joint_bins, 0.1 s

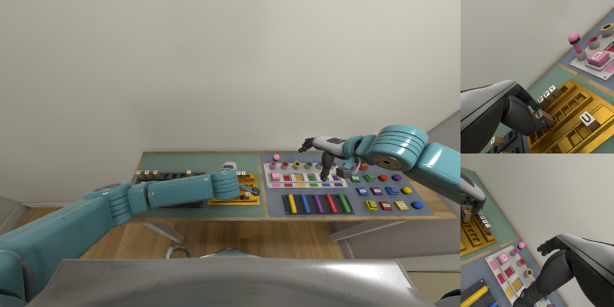R joints 27 70 -34 134 48 -66 39, 399 -272 202, 0 -1 -100, 96 30 0, 96, tips 15 -12 123, 21 106 124, 4 106 125. L joints 44 14 -80 106 6 -92 81, 397 -2 73, 1 0 -100, -100 -1 -1, 3, tips 15 -34 124, 16 -60 125, 7 -45 63. Torso joints 396. Base. Head 0 53. Camera 115 0 625, 61 0 -80, 0 -100 0

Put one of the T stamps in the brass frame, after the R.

128 128 128 128 128 128 128 255 128 128 128 128 128 128 128 128 128 127 128 127 126 127 131 128 0 128 128 128 128 128 128 128 128 128 128 128 128 128 128 128
